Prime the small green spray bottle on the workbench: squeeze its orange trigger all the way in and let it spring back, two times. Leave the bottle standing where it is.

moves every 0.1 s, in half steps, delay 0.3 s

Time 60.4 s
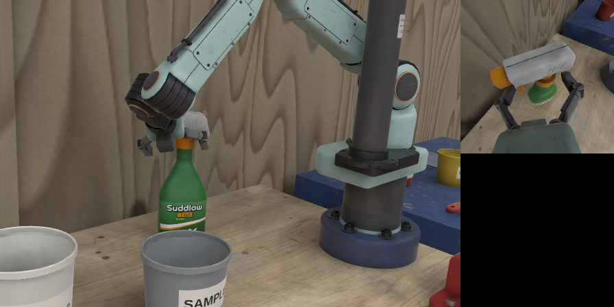C515 R483568486515557581598481495082e514497458

R500500500500500500460
R500500500500500500469
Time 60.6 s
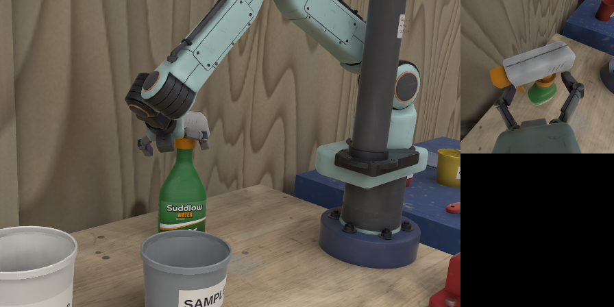C515 R484568486515557581598481495081e514497458

hold
hold
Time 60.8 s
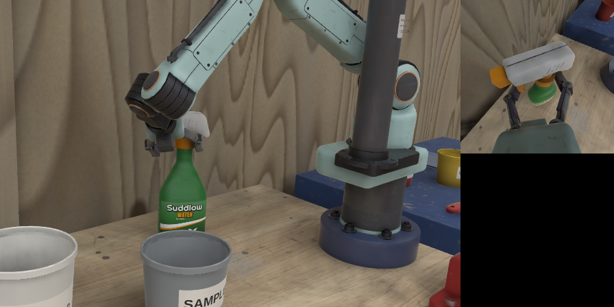C515 R484568486515557581598481495056e514497458

hold
R498500499500500500535
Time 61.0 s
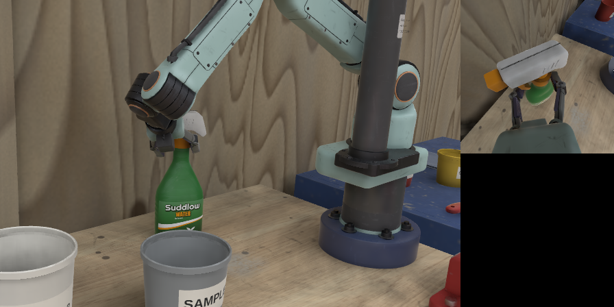C515 R484568486515557581598481495047e514497458

hold
hold
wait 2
